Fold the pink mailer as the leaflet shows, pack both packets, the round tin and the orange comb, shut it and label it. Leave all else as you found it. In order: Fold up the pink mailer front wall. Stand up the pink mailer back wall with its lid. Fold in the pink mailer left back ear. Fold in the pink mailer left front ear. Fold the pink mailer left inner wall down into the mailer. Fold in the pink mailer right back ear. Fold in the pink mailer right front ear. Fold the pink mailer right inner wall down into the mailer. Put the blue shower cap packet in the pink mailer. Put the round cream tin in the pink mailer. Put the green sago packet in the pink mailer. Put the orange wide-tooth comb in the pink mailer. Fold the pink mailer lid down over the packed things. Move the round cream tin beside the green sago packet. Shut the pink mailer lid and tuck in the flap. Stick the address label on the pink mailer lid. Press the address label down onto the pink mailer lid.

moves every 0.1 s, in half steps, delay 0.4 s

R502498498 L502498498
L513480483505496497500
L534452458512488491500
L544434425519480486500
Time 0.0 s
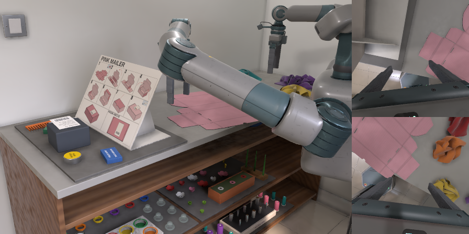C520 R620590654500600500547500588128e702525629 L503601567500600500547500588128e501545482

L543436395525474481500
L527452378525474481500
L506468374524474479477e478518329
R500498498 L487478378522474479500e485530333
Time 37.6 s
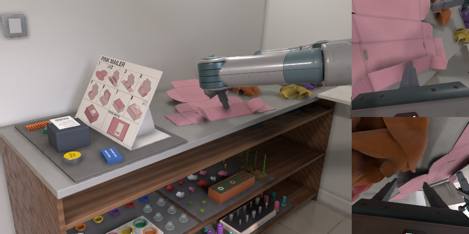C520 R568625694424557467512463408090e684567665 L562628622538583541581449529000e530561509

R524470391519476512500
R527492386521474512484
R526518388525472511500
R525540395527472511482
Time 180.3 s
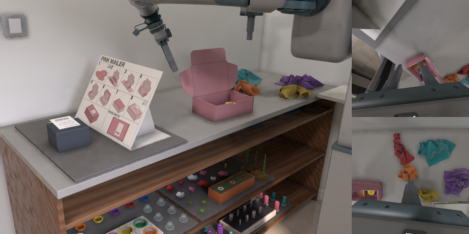C520 R602562723500600500585500552000e679490684 L500580604541591502487503599058e477498519

hold
hold
hold
hold
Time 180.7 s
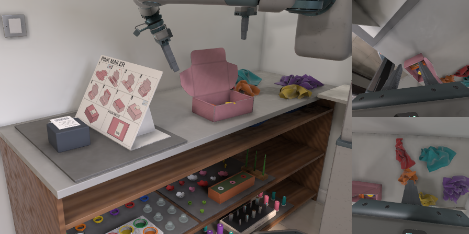C520 R597563729500600500582500557000e675490693 L500580605540591504482504598058e482498518

hold
hold
hold
hold
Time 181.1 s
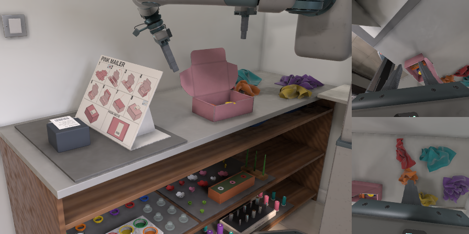C520 R596562728500600501582500557000e675490693 L500580604540591504482503598058e482498518

hold
hold
hold
R502478489492512500500
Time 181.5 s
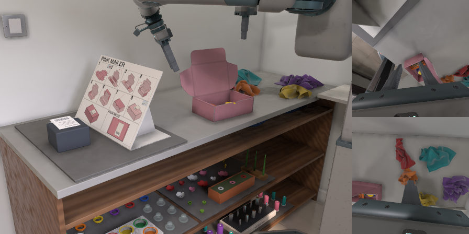C520 R597563729500600500583500556000e675490693 L500580605540591504482504598058e482498518

R500458482482524500500
R499448465475534499500
R498456451471538498500
R497476439471540498500
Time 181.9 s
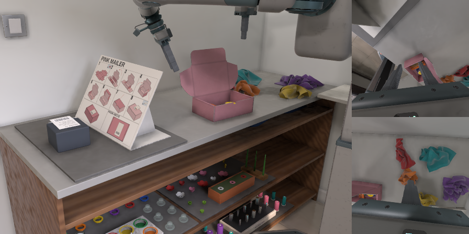C520 R597562729500600500583500556000e675490693 L500580605540591504482504598058e482498518

R496492433469540498500
R496508431469540500500
R494516432469540500510
R492522434469540500509
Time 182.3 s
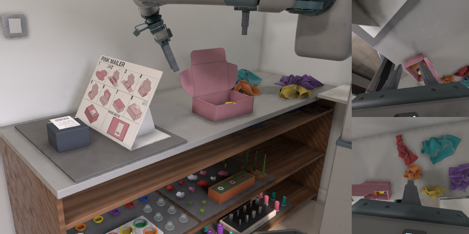C520 R597556724499599487591506540000e674489693 L500580604540591504482503598058e482498518

R491526437469540498511
R489528439469540498500
R488530441471540498511
R486530444471540500500e510522500
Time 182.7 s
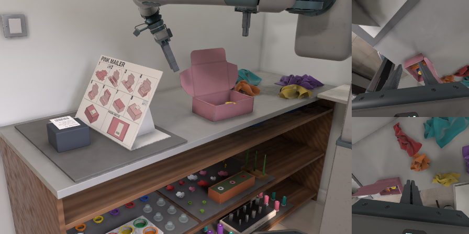C520 R596557713495596471598511518010e675491693 L500580604540591504482504598058e482498518

R486530444471540500506e512522499
R485530446469538500500e516522497
R485532446469538500506 L500500500500498498497
R483532446469540500500 L493508524500490490500
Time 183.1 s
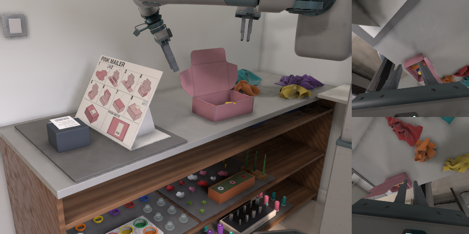C520 R594562704488590458599510494021e678495693 L500580604540591504482503598058e482498518

R481532449471540500506 L486518552498480482497
R479532449471540500500 L479526574497472474500
R478532452471540500500 L477530585496470472497
R474532452469540500500 L476530589496468472500
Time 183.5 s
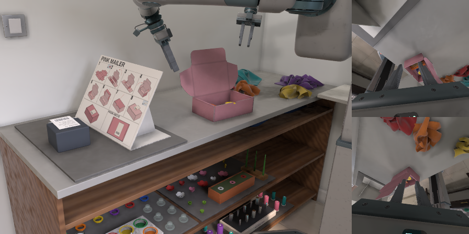C520 R591568696478582447595507471033e681498693 L500580605541591504481504598055e482498518

R474532454469540500500 L477530587498468472497
R477528458473536499500 L482528579499470474500
R478524462475532499500 L488528570499472476497
R478520466477530499500 L497528562497474478500
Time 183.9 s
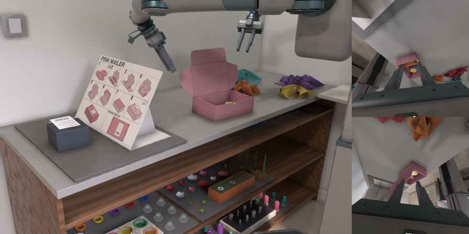C520 R587573688465573441586501450039e685502692 L497584617552585509468509594049e485506528

R474522465475532499500 L515538552497474478497
R470526463475534499500 L538550543497474478500
R465528460474536501500e502520498 L563562528498480482497
R464526463474536501500 L575564515
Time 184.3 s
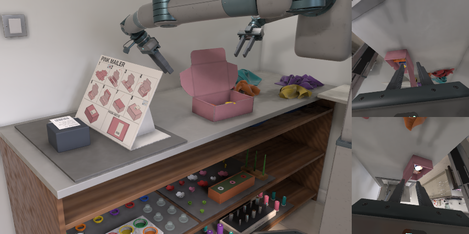C520 R584578682454564439575491434039e689506691 L493589630562576517456517588043e493516544

R471518469482528500500 L562548503501494496497
hold
L515508495500498500497
L507500496500500500500
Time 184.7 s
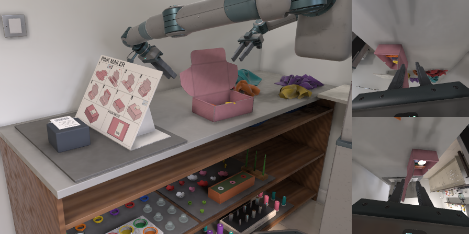C520 R579583677442555440561481423039e691510690 L499597637568569524447524581037e501526554

L504498497500500500497
hold
L501496496500500500497
hold
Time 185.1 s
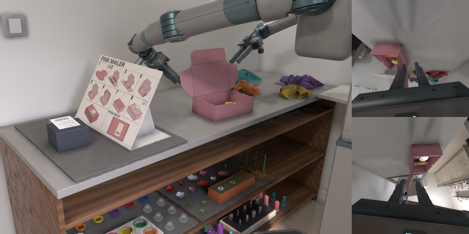C520 R576585674437552442554476419039e691511690 L505602638568568525446525580031e500529550

R499498496 L503496493500500500497
L503498495
hold
R499498496
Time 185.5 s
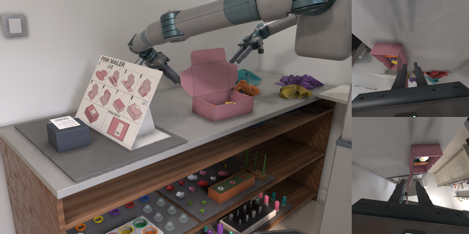C520 R576585674437552442554476419039e691511690 L505602638568568525446525580025e500529550

hold
hold
R479516476
R456534456
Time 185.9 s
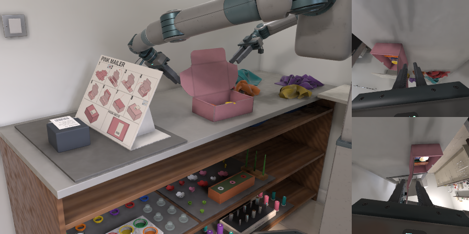C520 R575585674437552442554476419039e691511690 L505602638568568525446525580022e500529550

R436550438
R426554432
R426556432500500500500
R431552435
R453538451
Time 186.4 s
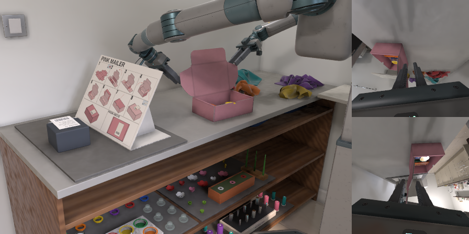C520 R572588670437552442554476419039e689513690 L506602638568569525446525580022e500529550

R473520471500500500461
hold
L502496491
L513490473
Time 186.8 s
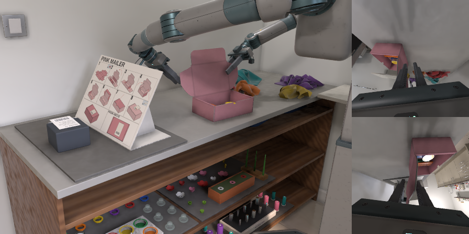C520 R560597660437552442554475420039e678519691 L505602638569568525446525580022e500529550

L522484450
L529482445
L529484453502500500519
L531488471e480488461
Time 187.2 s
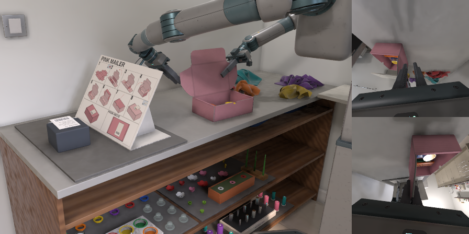C520 R558599658437552442554475420002e674521692 L506602638568569525446525580022e500529550

Re492498502 L536490486500500500523
L547492502
L558494514500500500517
L564494523
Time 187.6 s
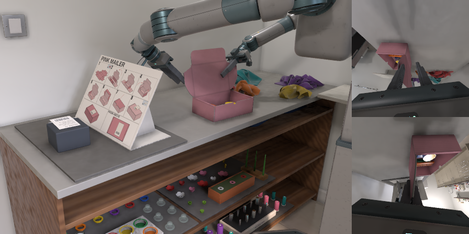C520 R558599658437552442555476420002e674521692 L510600630568569525446524580041e492527538

L565496529500500500494
L561496528
L555496527500500498479
L546496523
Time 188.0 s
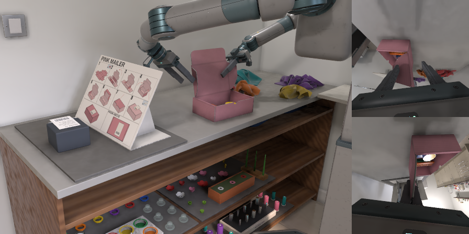C520 R558599658438552441555475420002e673521692 L517599631568569525446524580079e490525535

L535498519502500500478
L526498517
L515500515
L511500512500498500500
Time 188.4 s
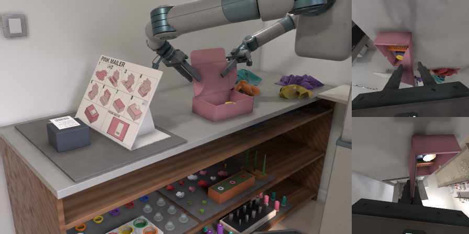C520 R558599659437552442554475420002e674521692 L526599636568569525446525580052e492525538

R501498494
hold
L502498498500500500480
hold
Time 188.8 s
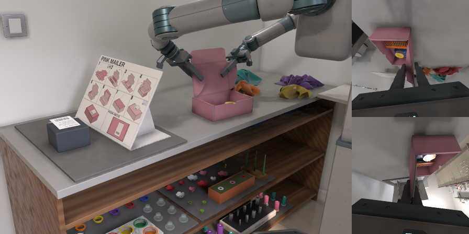C520 R558599659437552442554476419002e674521692 L530599639568569525446524581030e493526541

hold
L500498498500500500497
hold
hold
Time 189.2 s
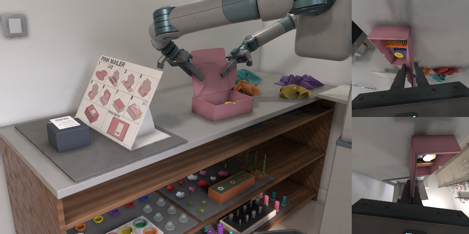C520 R558599658437552442554476419002e674521692 L531599640568569525446525580014e494526542

hold
hold
L498498498502496502495
L498498498502496502495
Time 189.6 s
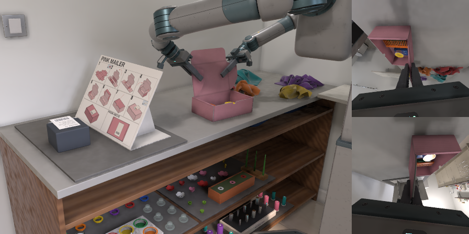C520 R558599658437552442554476419002e674521692 L531599640569568524447525581010e494526542

L498498498
L498498498500496500500
R501498496500500500520
hold
R501498496500500500500
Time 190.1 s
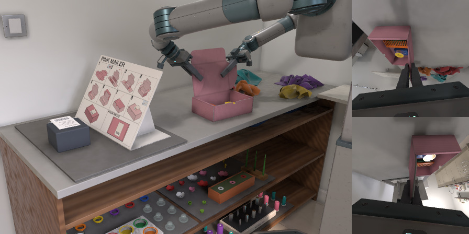C520 R558599658437552442554476419002e674521692 L531599640569568524447525581009e494526542

hold
R502498498
R526496515
R562496540
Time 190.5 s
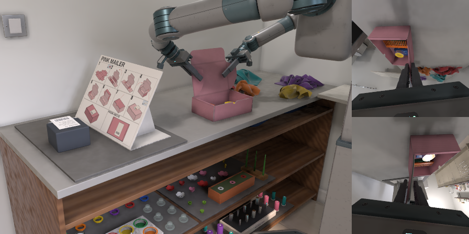C520 R558599658437552442554476419022e674521692 L531599640569568525446525580009e494526542

R593496562500500500497
R611496573e575486488
R616496574e573482487
R614494574
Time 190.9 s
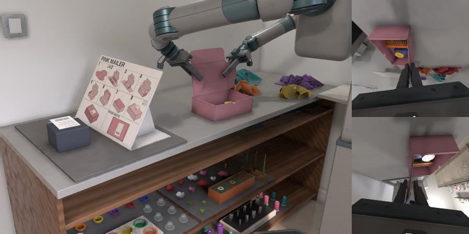C520 R559599659437552442554475420022e674521692 L530599640569568525446525580009e494526541

R572496579
R515500583
R452510555
R413520512
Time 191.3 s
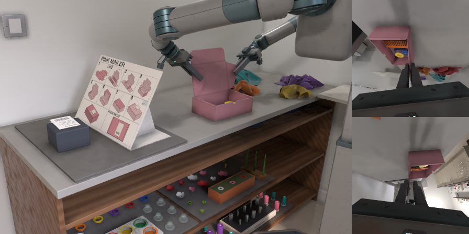C520 R576599671437552442554476419019e687518690 L531599640569568525446525580009e494526541

R429516466
R475500440502500500504
R513488436e524486497
R523484444500500502524e528484496
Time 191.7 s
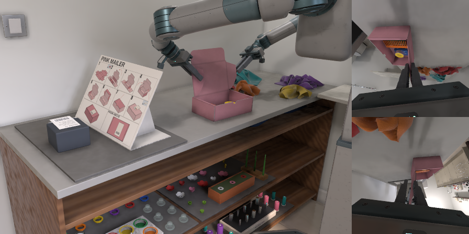C520 R579599683437551442554475420019e688518689 L531599640569568525446525580009e494527541

R504486452
R486490452498500500524
R461492449
R441496443500498500510
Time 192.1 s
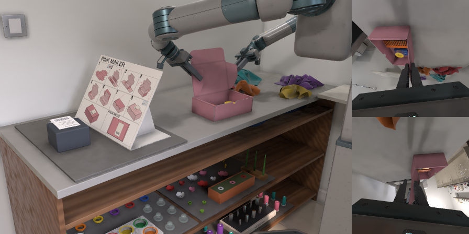C520 R574600675437552442554476419038e684520690 L531599640569568525447525581009e494526541

R437496442500498500500
R441496445500498500476
R454494455
R460496465500502500460
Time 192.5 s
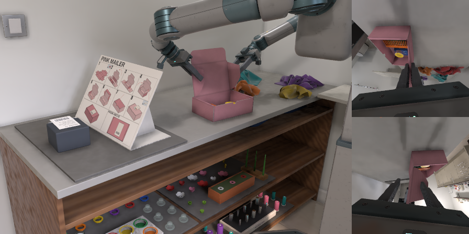C520 R571599668437551442554476419081e685519690 L531599639569568524448525581009e494527542

R469498478500502500476
R474498485
R483498489
R491498494
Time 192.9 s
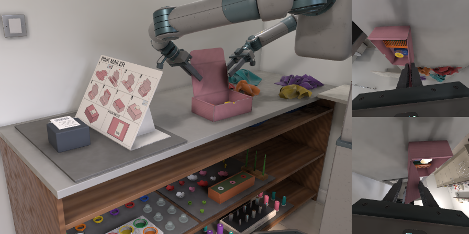C520 R562599660437551441555475420043e678520691 L530599640569568525446525580009e494526541

hold
R497498496500500500477
R500498498
R499498496500500500497
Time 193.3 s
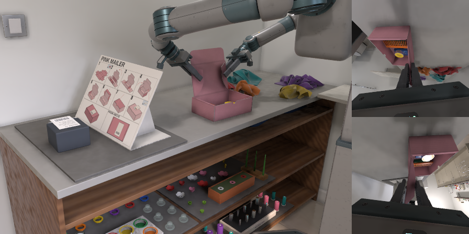C520 R558599658437551442554475420033e675521691 L530599640569568525446525580009e494526541

hold
R499498496500502500495
R499498496500502500495
hold
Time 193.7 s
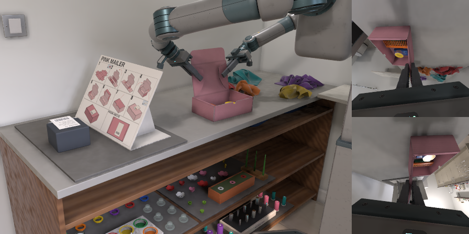C520 R558599658437551441554475420009e674521692 L531599640569568525447525581009e494526542

hold
hold
hold
hold
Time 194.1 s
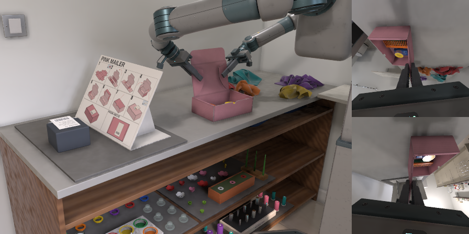C520 R558599658437551441555475420008e674522691 L531599640569568524447525581009e494526542

R506496489514500509490 L508496488514500509500
R512494479526500519500 L512496479526500519500
R518494470538500527500 L518496470538500527500
R520496467543500528500 L519498465543500528500
R520498467543500530500 L520500467543500530500
R520502469543500530500 L520504469543500530500
R520504469541502530500 L518506470543500530500
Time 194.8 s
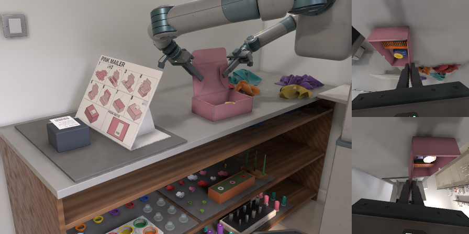C520 R559599657435552445557485419008e676521691 L532599638565570530446515583009e492525538

R519506472541502530500 L518508470543500528500
R517508472538502527500 L517510472540500526500e486484454
R515508474534500526500 L513512475536500525500e490480470
R514508477531500522500 L514512477533500522500e492490473
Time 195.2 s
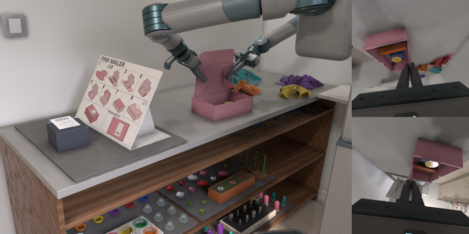C520 R562599652426553458557515419008e684520690 L535599633553571547446486583009e486523524

R514510479529500521500 L515512476530500518500e500534459
R512510479526500519500 L514512479528500517500e510580439
R512510479526500519500 L514512479528500517500e520612422
R514514479531500522500 L515516476533500520500e533626413
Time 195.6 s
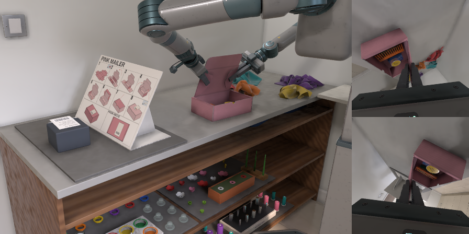C520 R565601648418549469552540425008e689521689 L537600630543566562450460577009e483520515

R514518477536500525500 L515520476537500523500
R514522479541502528500 L516524478544500525500
R512524479541502530500 L514526479545500527500e580648404
R510528480541502530500 L512528479545500527500e594646405
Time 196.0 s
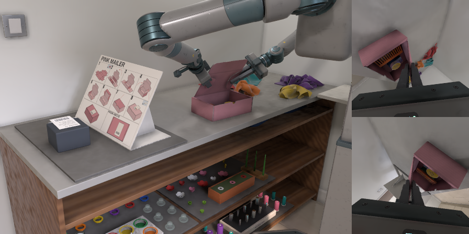C520 R567602645413544476547557433008e691525687 L539602627536560572456443569009e484530506

R508526482539500529500 L510528481542500526510e597630416
R505520487527502521500 L507522486530500518500
R502510491515502513500 L502514491
R501504494
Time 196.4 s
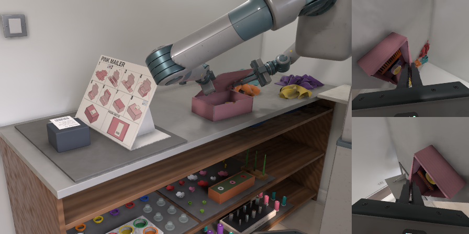C520 R569606642408535485537577448008e692531685 L542606624528547584466423554009e492552491

L494498489
L487484456e500490453
L478466417e500476412
L472456385e500460384
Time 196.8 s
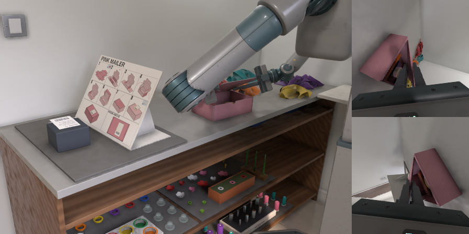C520 R570609641404527491528587460008e691538683 L543609622524536590474413541019e505568480

L471446379500502502481
L480424404497508505500
L495402438494514509500
L515390466490518512500
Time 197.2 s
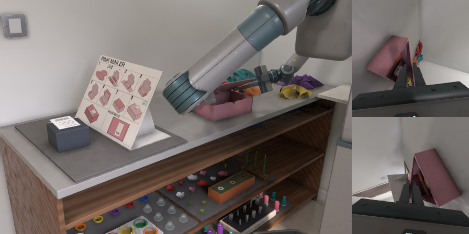C520 R570609641404526491528588461008e691539683 L541606614524536590474413541019e505567474

L539392482489518515500
L569414498489520515500
L595436513489520515500e472492573
L611462532491522514500
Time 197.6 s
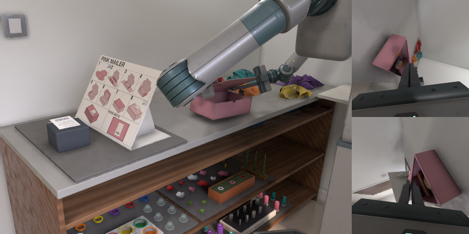C520 R568607637404523487527587460008e690539683 L539595602527538588478413544003e502557461

L620482548492524512500
L624500566492524512500
L623514578492524512500
L621524591493522514500e524548681
